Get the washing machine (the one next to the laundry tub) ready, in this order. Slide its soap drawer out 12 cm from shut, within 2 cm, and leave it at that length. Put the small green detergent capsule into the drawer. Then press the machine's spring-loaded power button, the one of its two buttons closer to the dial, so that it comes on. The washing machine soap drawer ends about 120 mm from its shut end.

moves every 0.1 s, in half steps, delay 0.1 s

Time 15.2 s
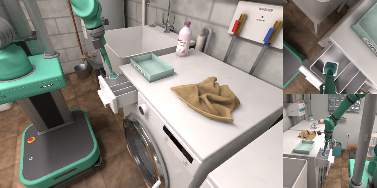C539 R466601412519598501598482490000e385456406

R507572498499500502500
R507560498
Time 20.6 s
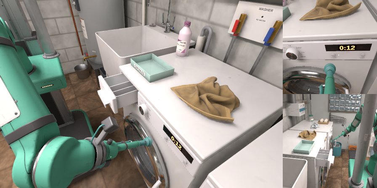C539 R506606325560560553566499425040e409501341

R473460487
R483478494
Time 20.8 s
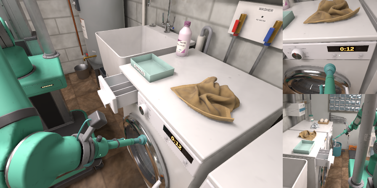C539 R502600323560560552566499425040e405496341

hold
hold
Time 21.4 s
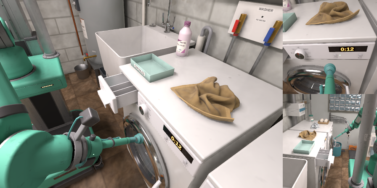C539 R500598322560560553567500425040e404495341

hold
R499498502
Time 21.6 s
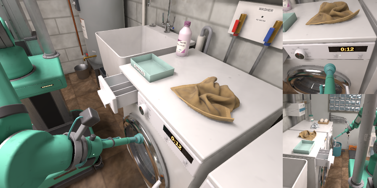C539 R500598322560560553567500425040e404495341

R499498502
hold
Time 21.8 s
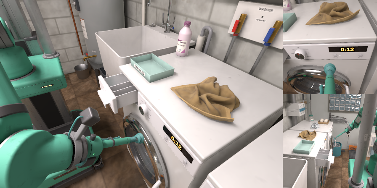C539 R500598322560560553567500425040e404495341

done
